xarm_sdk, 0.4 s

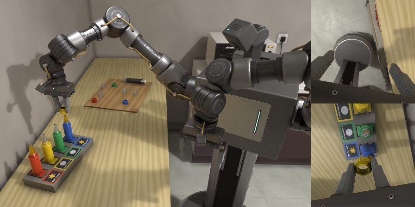R 394 -646 215, -1 0 -100, 33 -94 -1, 31. L 384 -45 214, 0 0 -100, 0 -100 0, 110. Base. Camera 966 117 742, -76 -43 -49, -50 87 1
right.set_servo_cartesian([393.9, -645.9, 215.2, -179.7, 0.2, 19.4])
right.set_gripper_position(241)
left.set_servo_cartesian([383.7, -45.1, 214.0, -180.0, -0.1, 0.0])
left.set_gripper_position(850)
base.move(0.0, 0.0, 0.0)

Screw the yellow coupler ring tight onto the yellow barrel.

right.set_servo_cartesian([488.6, -632.7, 205.7, -180.2, 0.1, 44.0])
right.set_gripper_position(0)
left.set_servo_cartesian([383.9, -45.2, 213.9, -180.0, 0.0, 0.0])
